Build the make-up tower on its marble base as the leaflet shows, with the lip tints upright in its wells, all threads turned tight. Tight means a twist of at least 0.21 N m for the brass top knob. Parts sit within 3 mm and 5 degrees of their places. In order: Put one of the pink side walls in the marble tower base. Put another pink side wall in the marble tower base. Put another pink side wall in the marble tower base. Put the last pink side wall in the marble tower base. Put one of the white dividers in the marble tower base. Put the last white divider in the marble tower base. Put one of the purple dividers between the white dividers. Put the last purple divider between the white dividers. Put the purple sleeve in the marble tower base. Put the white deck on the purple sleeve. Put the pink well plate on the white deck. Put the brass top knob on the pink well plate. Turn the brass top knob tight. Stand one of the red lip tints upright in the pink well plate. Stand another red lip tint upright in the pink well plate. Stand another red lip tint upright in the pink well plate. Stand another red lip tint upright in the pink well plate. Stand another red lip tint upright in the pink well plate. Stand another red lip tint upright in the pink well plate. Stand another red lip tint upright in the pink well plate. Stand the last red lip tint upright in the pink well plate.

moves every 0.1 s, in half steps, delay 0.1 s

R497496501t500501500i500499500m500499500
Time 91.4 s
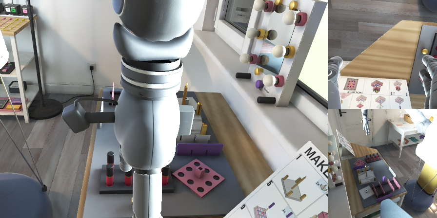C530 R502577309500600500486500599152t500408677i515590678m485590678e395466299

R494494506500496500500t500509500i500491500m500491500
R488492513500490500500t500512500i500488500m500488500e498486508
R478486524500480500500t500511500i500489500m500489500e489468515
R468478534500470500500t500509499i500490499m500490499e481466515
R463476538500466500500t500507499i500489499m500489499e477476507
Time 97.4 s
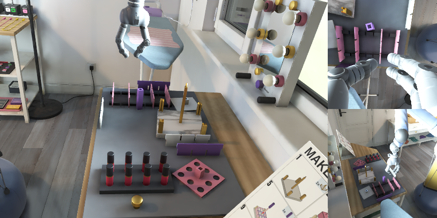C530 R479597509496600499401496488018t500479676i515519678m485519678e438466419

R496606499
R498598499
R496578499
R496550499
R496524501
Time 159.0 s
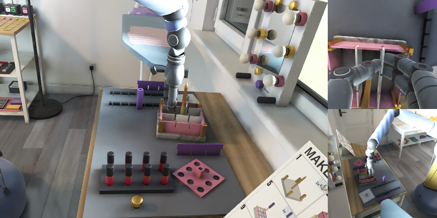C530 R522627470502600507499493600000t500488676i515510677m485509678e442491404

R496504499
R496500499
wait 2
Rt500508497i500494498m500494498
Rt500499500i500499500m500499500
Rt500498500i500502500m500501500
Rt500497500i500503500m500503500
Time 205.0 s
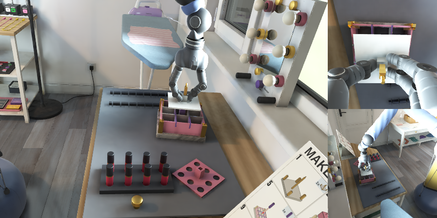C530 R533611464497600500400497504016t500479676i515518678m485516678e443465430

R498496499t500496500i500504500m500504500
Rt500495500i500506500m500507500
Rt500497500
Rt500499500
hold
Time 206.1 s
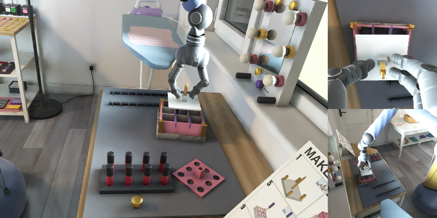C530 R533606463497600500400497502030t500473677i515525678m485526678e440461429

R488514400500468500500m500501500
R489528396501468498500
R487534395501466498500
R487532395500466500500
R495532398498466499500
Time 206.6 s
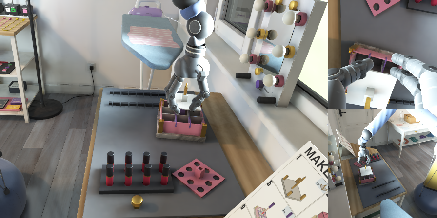C530 R531612436498600500404498472034t500471676i515527678m485527678e437461421

R503534398498466499500
R517534400500466500500
R533534403501466498500
R546534408499466497500
R550532415499466497500
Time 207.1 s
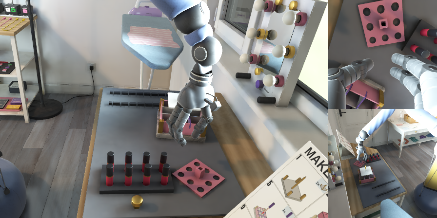C530 R536622409498600499418498443034t500471676i515528678m485527678e442471420

R539532437498476499500
R522528463499486497500
R509516484
hold
hold
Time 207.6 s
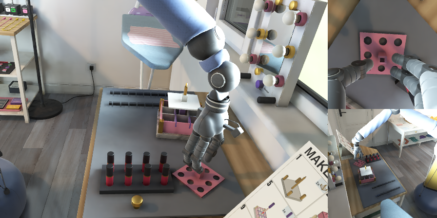C530 R544630397498600499428498431034t500471676i515528678m485527678e446480420

R496496501500500500500
hold
hold
R497496501
hold
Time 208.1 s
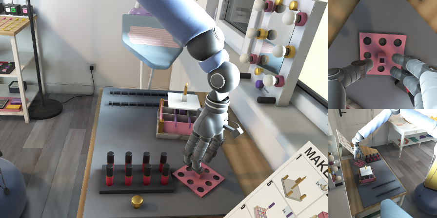C530 R544630397498600499428498431034t500471676i515528678m485527678e446480420

R497494503
R499494504
hold
hold
hold
R496512499
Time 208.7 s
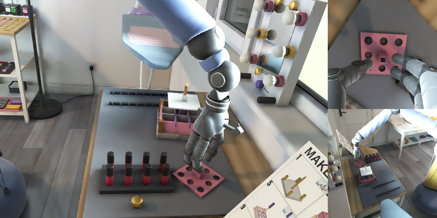C530 R544630398498600499428498431034t500471676i515528678m485527678e447480420

R496528499
R496536499
R498532499
R496518499
hold
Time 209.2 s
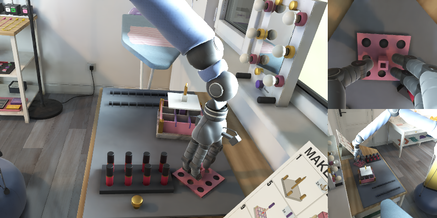C530 R544638397498600498428497431034t500471676i515528678m485527678e449486420

hold
Rt500504500i500495500m500495500
Rm500494500
Rt500504500i500495500
Rt500504501i500494500m500494500
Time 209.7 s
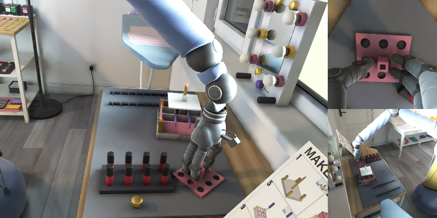C530 R544638397498600499428498431027t500474676i515524678m485523678e449486419

R496496501t500504500i500495500m500494500
Rt500505500i500495500m500494500
Rt500506500i500494500m500494500
Rt500505500i500494500m500494500
Rt500503499i500497499m500497499
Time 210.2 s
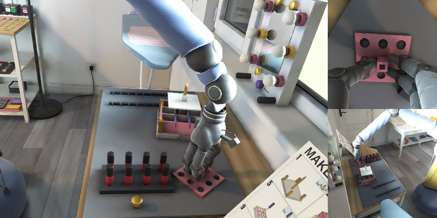C530 R544638397498600499428498431015t500479677i515518679m485516679e448485419

Rt500509496i500493496m500492496
Rt500515493i500488494m500487494
Rt500517492i500487494m500487494
Rt500517493i500486495m500487495
hold
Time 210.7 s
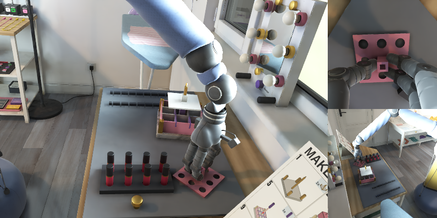C530 R544638397498600499428498431008t500482675i515517678m485509676e448485419

Ri500484495m500495499
Ri500484494m500497499
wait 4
R498496499
hold
hold
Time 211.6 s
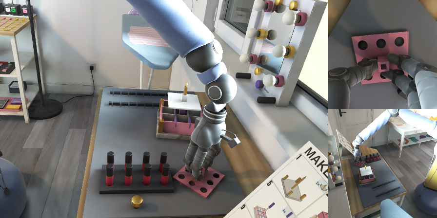C530 R544638397498600498428497431008t500483676i515517678m485509676e449486420

hold
R496476501
R496454501
R495424509500502500500i500482493m500497499
R493404521500508500500
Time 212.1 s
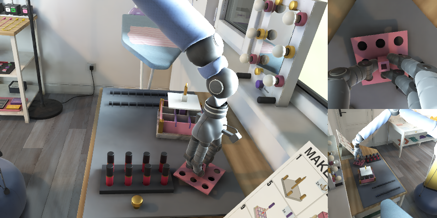C530 R544630398498600499427498431007t500483675i515517678m485509676e446479420

R493398542498516499500
R489410560500522500500
R487426574499528502500
R487436582501534503500
R486442590501536503500
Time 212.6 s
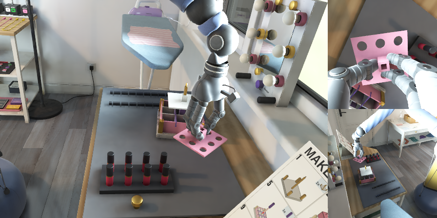C530 R542608414498600499414498449007t500483675i515517678m485509676e439464424

R484444589499536502500
R484444589499536502500
R484444589502536501500
R485444588502536501500
R485446588501534503500m500498500
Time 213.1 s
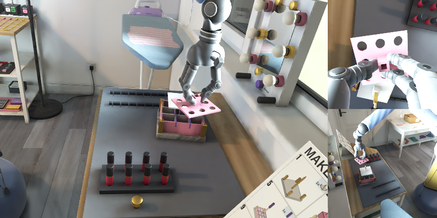C530 R538594438497600499402497481007t500483675i515517678m485509676e435455427

R485444592499534502500
R484450589499536502500
R483470587501536503500
R486494577501532503500
R491522548499520502500
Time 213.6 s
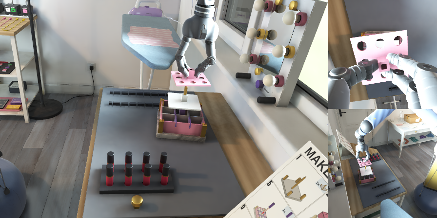C530 R534585461496600500401496513007t500483675i515517678m485509677e435453431

R494534519
R495524503i500481492
hold
hold
R496494501
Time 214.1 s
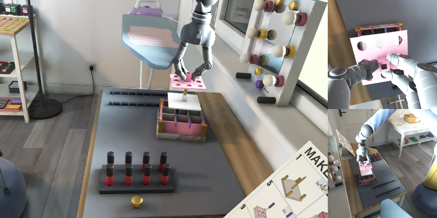C530 R534591464496600500401496516007t500483675i515517678m485509677e437455432

R497498501502502501500
R499504502503506503500
R500508500503508505500
R498512499503506505500
R496514499501502503500
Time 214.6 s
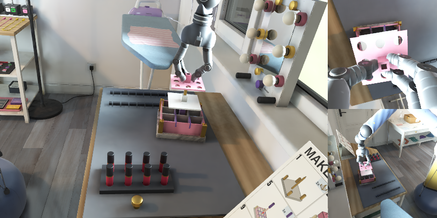C530 R534593464492600502402492520007t500483675i515517678m485509677e439458431

R496512499
R496508501
R497506501
R498510499
R496524499500498500500m500499500
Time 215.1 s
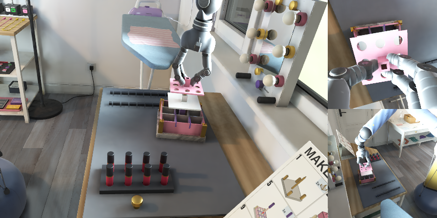C530 R534597464492600502402492520007t500483675i515517678m485509677e440460431

R496536499
R498530499501496498500
R497514501
R496500501
Ri500480491
